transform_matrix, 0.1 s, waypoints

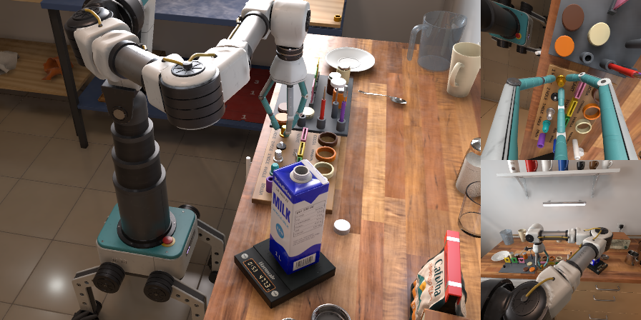R 455 -104 950, 0 0 -100, 97 -22 0, 26, tips 0 -20 199, 17 9 199, -16 10 200. Base. Camera 582 -1231 1770, -16 76 -63, 98 21 0
matrix: 0.224 0.975 -0.004 0.455 0.975 -0.224 0.004 -0.104 0.003 -0.004 -1.000 0.950; gripper: 0.026; thumb: 0.000 -0.020 0.199; index: 0.017 0.009 0.199; middle: -0.016 0.010 0.200
base: 0.000 0.000 0.000

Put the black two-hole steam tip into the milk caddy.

matrix: 0.048 0.999 -0.005 0.455 0.999 -0.048 0.005 -0.077 0.004 -0.006 -1.000 0.990; gripper: 0.027; thumb: 0.000 -0.020 0.200; index: 0.018 0.010 0.199; middle: -0.017 0.010 0.200
